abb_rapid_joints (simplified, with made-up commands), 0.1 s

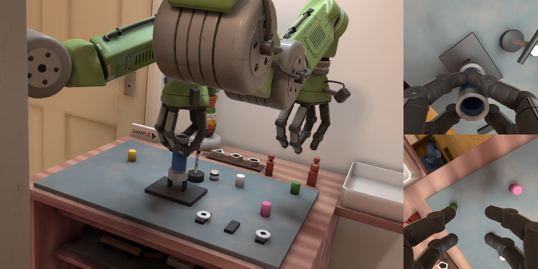R joints 3 10 51 49 55 -141 -102, 575 -222 149, 0 0 -100, -89 45 0, 33, tips 18 -25 147, 18 25 147, -18 25 147, -18 -25 147. L joints -28 -8 57 62 56 -142 -134, 456 -1 117, -1 0 -100, 79 -61 0, 0, tips 22 2 142, 18 -11 145, -18 0 142, -18 7 144. Torso joints 814. Base. Camera -316 -377 429, 87 37 -31, 42 -90 10
T_ROB_R: MoveAbsJ [2.9,10.0,50.9,48.5,54.7,-140.7,-101.5], v10, fine, tool0;
T_ROB_R: g_MoveTo 33.5;
T_ROB_R: Set_thumb [18.4,-24.8,146.5];
T_ROB_R: Set_index [18.4,24.7,146.8];
T_ROB_R: Set_middle [-18.4,24.7,146.8];
T_ROB_R: Set_ring [-18.4,-24.5,146.6];
T_ROB_L: MoveAbsJ [-27.8,-8.2,56.5,61.5,56.1,-142.4,-133.9], v10, fine, tool0;
T_ROB_L: g_MoveTo 0.0;
T_ROB_L: Set_thumb [22.1,2.4,141.5];
T_ROB_L: Set_index [18.4,-10.7,145.3];
T_ROB_L: Set_middle [-18.4,-0.5,141.9];
T_ROB_L: Set_ring [-18.4,6.6,144.3];
Set_torso [814.3];
Set_base [0.0,0.0,0.0];

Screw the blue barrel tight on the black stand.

T_ROB_R: MoveAbsJ [2.9,10.1,50.8,48.4,54.6,-140.6,-101.6], v10, fine, tool0;
T_ROB_R: g_MoveTo 33.2;
T_ROB_R: Set_thumb [18.4,-24.4,146.3];
T_ROB_R: Set_index [18.4,25.0,146.9];
T_ROB_R: Set_middle [-18.4,25.1,146.9];
T_ROB_R: Set_ring [-18.4,-24.4,146.9];
T_ROB_L: MoveAbsJ [-27.7,-7.5,55.2,61.7,55.5,-141.5,-135.6], v60, fine, tool0;
T_ROB_L: Set_thumb [18.1,-3.1,139.0];
T_ROB_L: Set_index [18.4,11.6,134.2];
T_ROB_L: Set_middle [-18.4,11.5,134.3];
T_ROB_L: Set_ring [-16.4,-11.2,134.1];
